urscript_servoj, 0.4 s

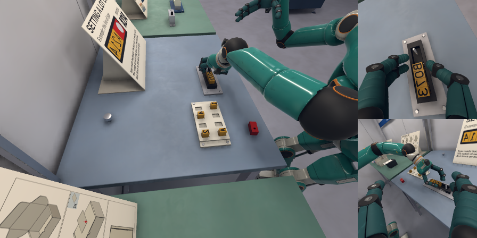R joints 45 53 32 124 -72 78 -93, 454 -217 230, 41 88 -23, 85 -46 -23, 126, tips 0 -75 146, 12 74 147, -12 74 147. L joints 119 45 -86 86 -77 39 -120, 599 -100 53, 23 -63 -74, -96 -2 -28, 33, tips 0 26 145, 12 -24 146, -12 -25 146. Torso joints 380. Base. Camera 628 551 495, 10 -63 -77, -99 -16 0
servoj([0.7855, 0.9299, 0.5566, 2.1560, -1.2631, 1.3554, -1.6189]) # right
rq_move(0) # right
set_thumb([0.000, -0.075, 0.146]) # right
set_index([0.012, 0.074, 0.147]) # right
set_middle([-0.012, 0.074, 0.147]) # right
servoj([2.0830, 0.7795, -1.5042, 1.5048, -1.3514, 0.6843, -2.0949]) # left
rq_move(188) # left
set_thumb([0.000, 0.026, 0.145]) # left
set_index([0.012, -0.024, 0.146]) # left
set_middle([-0.012, -0.025, 0.146]) # left
set_torso([0.380])
set_base([0.000, 0.000, 0.0000])

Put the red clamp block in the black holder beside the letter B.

servoj([2.1532, 0.8019, -1.4429, 1.4906, -1.2888, 0.7882, -2.1026]) # left
rq_move(187) # left
set_thumb([0.000, 0.027, 0.145]) # left
set_index([0.012, -0.024, 0.147]) # left
